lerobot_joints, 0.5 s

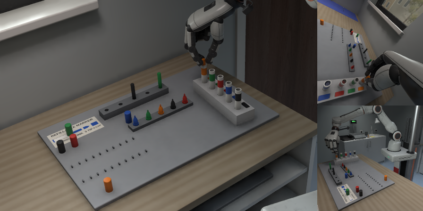R joints 4 35 77 -118 -71 111, 731 88 139, 2 3 -100, 42 91 3, 3, tips 21 54 177, 34 81 178, 9 77 178, -14 58 89, -30 56 81. Torso joints 510. Base. Camera -476 557 858, 80 -20 -56, -30 -95 -9
{"j1.pos": 4.4, "j2.pos": 34.5, "j3.pos": 76.7, "j4.pos": -117.9, "j5.pos": -71.3, "j6.pos": 110.8, "grip.pos": 3, "thumb_x.pos": 21.3, "thumb_y.pos": 54.2, "thumb_z.pos": 177.0, "index_x.pos": 33.6, "index_y.pos": 80.6, "index_z.pos": 177.9, "middle_x.pos": 8.8, "middle_y.pos": 77.3, "middle_z.pos": 178.2, "ring_x.pos": -14.0, "ring_y.pos": 58.0, "ring_z.pos": 89.3, "little_x.pos": -30.0, "little_y.pos": 56.1, "little_z.pos": 80.7, "t1.pos": 509.5, "forward.pos": 0.0, "left.pos": 0.0, "turn_left.pos": 0.0}

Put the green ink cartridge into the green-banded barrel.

{"j1.pos": 4.0, "j2.pos": 33.6, "j3.pos": 74.7, "j4.pos": -118.2, "j5.pos": -73.7, "j6.pos": 114.2, "grip.pos": 16, "thumb_x.pos": 21.2, "thumb_y.pos": 45.0, "thumb_z.pos": 177.0, "index_x.pos": 33.6, "index_y.pos": 88.4, "index_z.pos": 177.9, "middle_x.pos": 8.8, "middle_y.pos": 88.2, "middle_z.pos": 178.2, "ring_x.pos": -14.0, "ring_y.pos": 58.0, "ring_z.pos": 92.3, "little_x.pos": -30.1, "little_y.pos": 56.2, "little_z.pos": 82.7, "t1.pos": 509.5, "forward.pos": -0.1, "left.pos": -0.1, "turn_left.pos": 0.0}
